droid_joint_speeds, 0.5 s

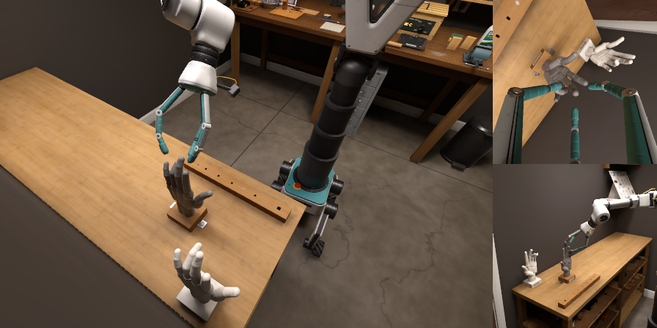R joints 76 74 -84 115 -127 53 -130, 595 -306 255, 66 5 -75, 75 3 66, 62, tips 0 -38 200, 32 19 200, -32 19 200. Torso joints 451. Base. Camera 871 -26 653, -60 -25 -76, -43 90 3

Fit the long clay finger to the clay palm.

[0.10, 0.18, 0.11, 0.25, 0.17, 0.18, -0.03, 0.60, 0.000, 0.000, 0.000, 0.000, 0.000, 0.000, 0.000, 0.000, 0.000, 0.000, 0.000, 0.000, 0.000]
